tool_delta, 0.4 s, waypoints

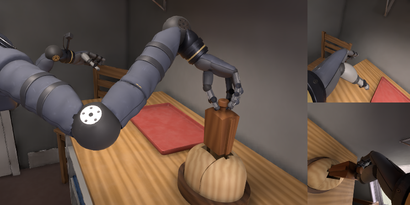R 188 236 623, 15 92 -36, 98 -9 18, 14, tips 15 31 124, 21 58 125, 4 63 125, -13 55 122, -28 58 109. L -253 283 1249, 88 48 5, -2 15 -99, 96, tips 15 12 123, 21 -106 124, 4 -106 125, -13 -107 122, -28 -104 102. Base. Camera 502, 1 35 93, 100 -4 0

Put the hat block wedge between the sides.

R502499505500500500486t501514496i499493497m501493498r500501500 L500500500 B500500500
